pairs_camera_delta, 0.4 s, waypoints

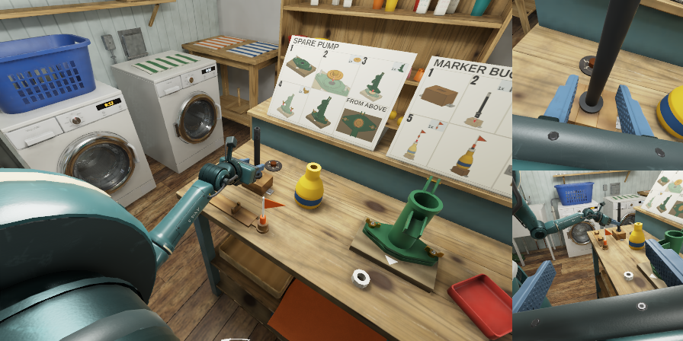R 369 241 157, -63 -44 64, 76 -53 38, 110. L -8 -20 782, 47 -17 86, 85 34 -40, 47. Base. Head 36 40. Camera 600, 0 -77 -64

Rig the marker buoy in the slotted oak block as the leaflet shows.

R: position x=+0 y=+0 z=+0 | L: position x=-13 y=+2 z=-60 rotation rx=-2.8 ry=+6.1 rz=+9.5 grip=+25 | base forward=+0 left=+0 turn_left=+0.0
